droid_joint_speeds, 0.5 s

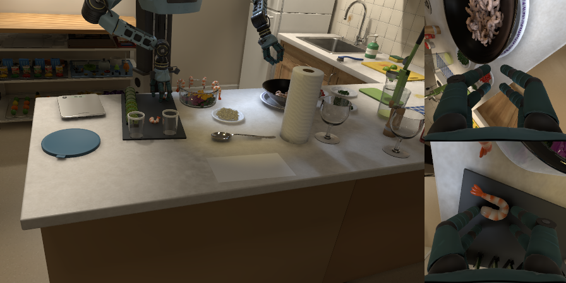R joints 26 69 -71 119 49 -66 67, 308 -273 933, 0 0 -100, 98 -20 0, 51, tips 19 -33 131, 19 33 131, -19 34 131, -19 -33 131. L joints 70 70 -96 117 34 -59 77, 510 308 1073, 57 12 -81, -80 -13 -58, 15, tips 19 16 131, 19 -15 131, -19 -16 131, -19 15 131. Torso joints 913. Base. Camera 1549 -1264 1570, -59 65 -47, 71 70 9

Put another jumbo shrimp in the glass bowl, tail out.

[0.00, 0.00, 0.00, 0.00, 0.00, 0.00, 0.00, 0.78, 0.000, 0.001, -0.001, 0.000, -0.005, -0.001, 0.000, -0.004, -0.001, 0.000, 0.006, -0.002, 0.00, 0.00, 0.00, 0.00, 0.00, 0.00, 0.00, 0.87, 0.000, 0.000, 0.000, 0.000, 0.000, 0.000, 0.000, 0.000, 0.000, 0.000, 0.000, 0.000, 0.000, 0.000, 0.000, 0.000]
